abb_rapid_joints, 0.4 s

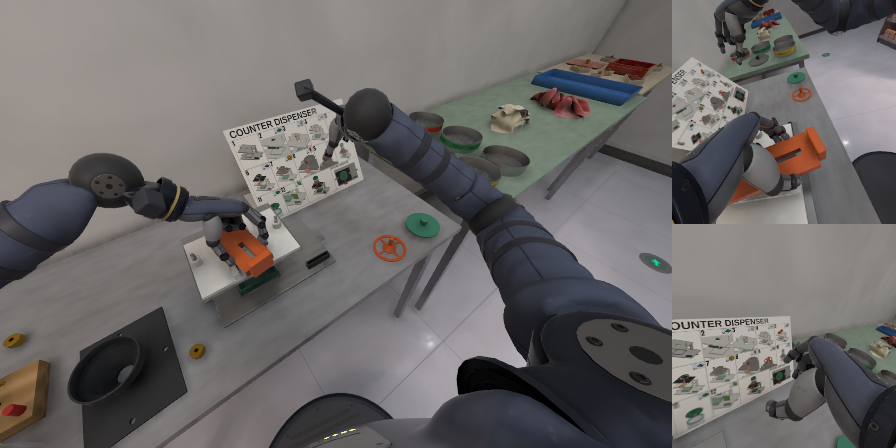R joints 63 39 -43 113 25 -95 82, 627 -205 286, 45 21 -87, 79 -54 29, 43, tips 15 7 124, 15 87 125, 6 44 74, -10 40 66, -22 39 59. L joints 78 41 -71 108 101 -65 6, 449 35 198, -31 -16 -94, -45 89 0, 54, tips 14 -11 125, 23 -79 126, 7 -79 125, -10 -43 56, -22 -42 50. Torso joints 596. Base. Head -21 47. Camera 125 -28 567, 64 -24 -73, -35 -94 0
T_ROB_R: MoveAbsJ [62.9,39.2,-43.0,113.5,25.0,-94.8,81.6], vmax, fine, tool0;
T_ROB_R: g_MoveTo 43.0;
T_ROB_R: Set_thumb [15.1,7.2,124.0];
T_ROB_R: Set_index [14.6,86.7,125.4];
T_ROB_R: Set_middle [6.2,43.7,74.1];
T_ROB_R: Set_ring [-10.1,40.3,65.7];
T_ROB_R: Set_little [-21.7,39.4,59.3];
T_ROB_L: MoveAbsJ [78.0,41.4,-71.2,107.8,101.5,-64.9,6.3], vmax, fine, tool0;
T_ROB_L: g_MoveTo 53.5;
T_ROB_L: Set_thumb [13.9,-10.5,124.5];
T_ROB_L: Set_index [23.5,-78.8,125.6];
T_ROB_L: Set_middle [6.8,-79.3,125.2];
T_ROB_L: Set_ring [-9.8,-43.1,55.8];
T_ROB_L: Set_little [-21.8,-41.8,50.5];
Set_torso [595.8];
Set_base [0.0,0.0,0.0];
Set_head [-20.8,46.8];

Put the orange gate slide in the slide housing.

T_ROB_R: MoveAbsJ [63.0,39.2,-43.0,113.5,25.0,-94.9,81.6], vmax, fine, tool0;
T_ROB_R: g_MoveTo 42.9;
T_ROB_R: Set_thumb [14.6,7.1,124.1];
T_ROB_R: Set_index [14.5,86.9,125.3];
T_ROB_R: Set_middle [6.2,43.6,73.4];
T_ROB_R: Set_ring [-10.1,40.3,65.9];
T_ROB_R: Set_little [-21.4,39.4,59.3];
T_ROB_L: MoveAbsJ [75.5,40.0,-72.3,107.7,106.0,-66.6,-4.9], vmax, fine, tool0;
T_ROB_L: g_MoveTo 38.9;
T_ROB_L: Set_thumb [17.2,-51.5,113.6];
T_ROB_L: Set_index [21.6,-56.9,121.3];
T_ROB_L: Set_middle [5.2,-58.3,118.9];
T_ROB_L: Set_ring [-9.9,-43.3,55.6];
T_ROB_L: Set_little [-21.5,-41.8,50.4];
